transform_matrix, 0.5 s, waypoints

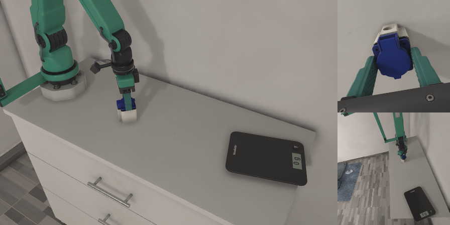R 330 -18 71, 0 0 -100, -73 68 0, 50. Camera 877 -633 679, -41 66 -63, 85 52 -1
matrix: -0.683 -0.731 0.000 0.330 -0.731 0.683 0.000 -0.018 0.000 0.000 -1.000 0.071; gripper: 0.050

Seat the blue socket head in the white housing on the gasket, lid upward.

matrix: -0.683 -0.731 -0.005 0.330 -0.731 0.683 -0.005 -0.018 0.007 0.001 -1.000 0.067; gripper: 0.063
